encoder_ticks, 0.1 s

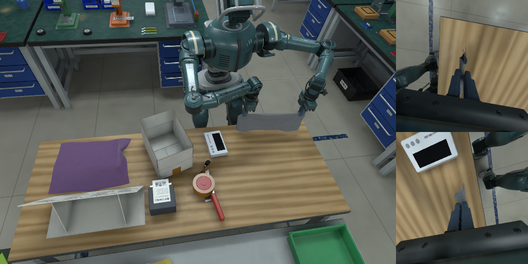R joints 75 14 -82 112 79 -100 16, 333 8 180, -2 -1 -100, -98 18 2, 2. L joints 83 69 -88 113 -94 88 122, 404 315 179, -1 0 -100, 98 -21 -1, 8. Torso joints 445. Base. Camera 1110 -546 1167, -58 22 -79, 29 96 5
2903,2211,1115,3319,2951,913,2231,2,2989,2831,1052,3339,981,3046,3442,8,445,0,0,2048

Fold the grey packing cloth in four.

2888,2209,1100,3326,2934,923,2240,1,2971,2842,1045,3351,967,3029,3445,5,445,0,0,2048
